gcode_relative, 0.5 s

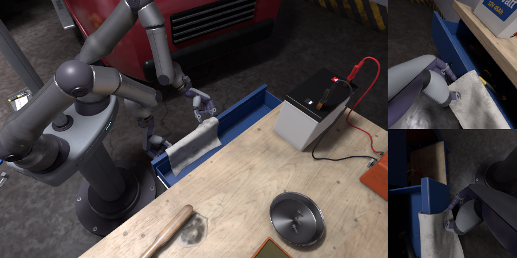R 459 29 790, 87 1 -50, -43 -51 -75, 13, tips 15 27 137, 25 76 138, 6 36 99, -11 31 88. L 547 229 820, 43 -70 -57, -66 -67 33, 13, tips 16 -26 137, 25 -76 138, 6 -36 98, -11 -30 88. Camera 749 -414 1654, -22 56 -80, 94 35 -2

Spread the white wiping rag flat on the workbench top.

T1 G91 G1 X0.3 Y-0.1 Z0.0 A-0.1 B0.2 C0.0 S4.0
T1 M100 (thumb) -0.4 5.7 -0.2
T1 M100 (index) -1.3 -7.9 -0.3
T2 G91 G1 X0.0 Y0.0 Z0.0 A0.0 B0.0 C0.0 S5.5
T2 M100 (thumb) -0.1 -5.6 -0.3
T2 M100 (index) 0.2 6.2 0.0
